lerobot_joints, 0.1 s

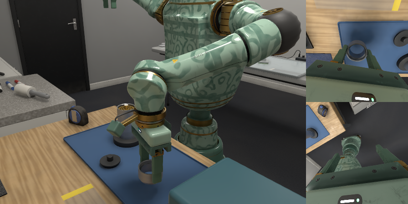R joints 137 48 -92 111 -103 135 -162, 353 -211 415, -1 0 -100, 0 -100 0, 110. L joints 96 67 -109 86 116 -85 43, 471 465 67, 0 1 -100, 0 -100 -1, 57. Torso joints 357. Base. Camera 670 907 426, -39 -84 -37, -91 42 0
{"right_j1.pos": 137.1, "right_j2.pos": 48.4, "right_j3.pos": -91.6, "right_j4.pos": 111.5, "right_j5.pos": -102.9, "right_j6.pos": 134.9, "right_j7.pos": -161.9, "right_grip.pos": 100, "left_j1.pos": 95.9, "left_j2.pos": 67.5, "left_j3.pos": -108.7, "left_j4.pos": 85.6, "left_j5.pos": 115.7, "left_j6.pos": -84.7, "left_j7.pos": 42.7, "left_grip.pos": 51, "t1.pos": 356.9, "forward.pos": 0.0, "left.pos": 0.0, "turn_left.pos": 0.0}

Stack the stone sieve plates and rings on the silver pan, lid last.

{"right_j1.pos": 137.1, "right_j2.pos": 48.4, "right_j3.pos": -91.6, "right_j4.pos": 111.5, "right_j5.pos": -102.9, "right_j6.pos": 134.8, "right_j7.pos": -161.9, "right_grip.pos": 100, "left_j1.pos": 100.5, "left_j2.pos": 67.5, "left_j3.pos": -108.2, "left_j4.pos": 93.4, "left_j5.pos": 117.5, "left_j6.pos": -90.7, "left_j7.pos": 52.6, "left_grip.pos": 42, "t1.pos": 356.9, "forward.pos": 0.0, "left.pos": 0.0, "turn_left.pos": 0.0}
